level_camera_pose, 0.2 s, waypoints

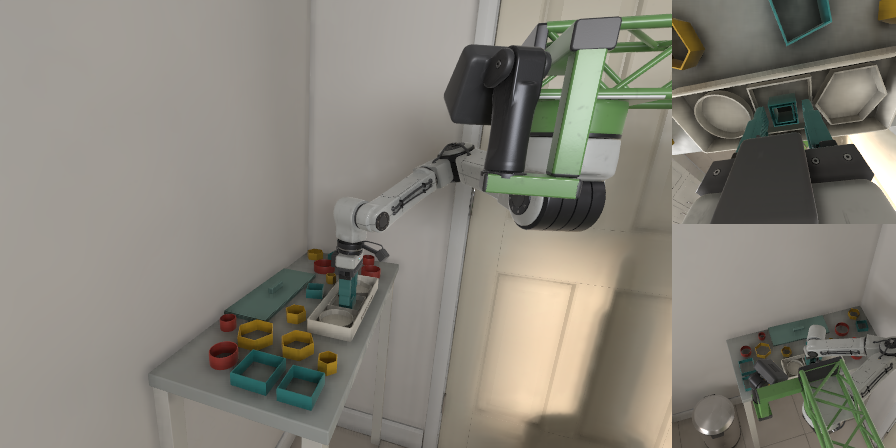R 46 399 792, 0 100 0, 31 0 95, 50. Camera 434, 1 25 97, 100 -4 0
R511600448500600500531500595050

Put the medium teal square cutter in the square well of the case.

R511600448499600500531500595058
